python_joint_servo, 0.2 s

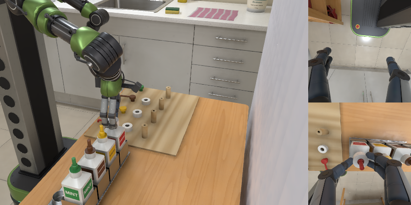R joints 24 22 59 29 -102 57, 534 -372 915, 0 -8 -100, 18 -98 7, 27, tips 0 -22 145, 12 23 146, -12 23 146. L joints 1 -33 96 0 -103 -1, 122 222 820, 0 0 -100, -100 0 0, 126, tips 0 75 145, 12 -74 147, -12 -74 147. Torso joints 825. Base. Camera 871 -1016 1394, -27 82 -50, 95 31 1
right.servo_j([0.411, 0.386, 1.031, 0.511, -1.777, 1.001])
right.gripper.move(0.027)
right.move_thumb(0.000, -0.022, 0.145)
right.move_index(0.012, 0.023, 0.146)
right.move_middle(-0.012, 0.023, 0.146)
left.servo_j([0.010, -0.584, 1.679, -0.007, -1.795, -0.010])
left.gripper.move(0.126)
left.move_thumb(0.000, 0.075, 0.145)
left.move_index(0.012, -0.074, 0.147)
left.move_middle(-0.012, -0.074, 0.147)
torso.move(0.825)
base.move(0.000, 0.000, 0.000)

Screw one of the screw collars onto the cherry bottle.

right.servo_j([0.434, 0.280, 1.185, 0.629, -1.484, 1.507])
right.gripper.move(0.013)
right.move_thumb(0.000, -0.010, 0.141)
right.move_index(0.012, 0.011, 0.142)
right.move_middle(-0.012, 0.010, 0.142)
left.servo_j([0.009, -0.584, 1.680, -0.006, -1.795, -0.008])
